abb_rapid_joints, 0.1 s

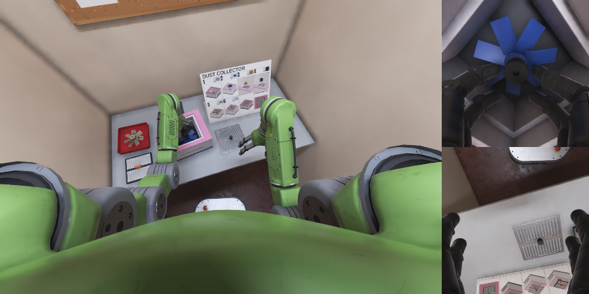R joints -5 -57 89 86 105 165 20, 347 -175 1032, 0 0 -100, 0 100 0, 126, tips 18 -74 147, 18 74 147, -18 74 147, -18 -74 147. L joints 0 12 15 76 132 131 109, 532 200 877, 0 0 -100, -92 39 0, 36, tips 18 26 146, 18 -26 147, -18 -26 146, -18 26 147. Torso joints 800. Base. Camera 93 -3 1624, 41 -2 -91, -5 -100 0
T_ROB_R: MoveAbsJ [-4.8,-56.7,89.3,85.7,104.7,165.0,19.6], vmax, fine, tool0;
T_ROB_R: g_MoveTo 126.1;
T_ROB_R: Set_thumb [18.4,-73.8,146.7];
T_ROB_R: Set_index [18.4,73.7,146.7];
T_ROB_R: Set_middle [-18.4,73.7,146.7];
T_ROB_R: Set_ring [-18.4,-73.7,146.7];
T_ROB_L: MoveAbsJ [0.3,12.3,15.4,76.4,132.2,131.3,108.8], vmax, fine, tool0;
T_ROB_L: g_MoveTo 36.1;
T_ROB_L: Set_thumb [18.1,26.2,146.3];
T_ROB_L: Set_index [18.4,-25.8,146.9];
T_ROB_L: Set_middle [-18.4,-25.5,146.2];
T_ROB_L: Set_ring [-18.4,25.8,146.6];
Set_torso [799.7];
Set_base [0.0,0.0,0.0];

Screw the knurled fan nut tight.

T_ROB_L: MoveAbsJ [0.5,11.5,13.7,79.9,131.0,133.1,136.3], vmax, fine, tool0;
T_ROB_L: Set_thumb [18.1,26.1,146.3];
T_ROB_L: Set_index [18.4,-25.7,147.0];
T_ROB_L: Set_middle [-18.4,-25.8,146.2];
T_ROB_L: Set_ring [-18.4,26.0,146.7];
